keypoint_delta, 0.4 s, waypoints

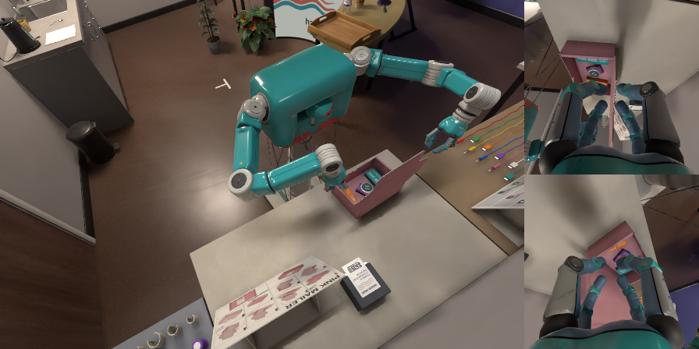R 189 826 506, 26 95 16, 72 -30 63, 27, tips 0 -20 122, 19 0 122, 0 20 122, -20 0 121. L 559 788 613, -38 90 -22, 91 34 -22, 23, tips 0 19 121, 18 0 121, 0 -18 121, -18 0 121. Base. Camera 1035, -9 82 56, 99 11 0

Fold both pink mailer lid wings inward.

R517474425535494501508486529t500499500i503500502m500502502r499500501 L506500495499497490490493499t500502501i504500503m500496503r498500502 B500500500
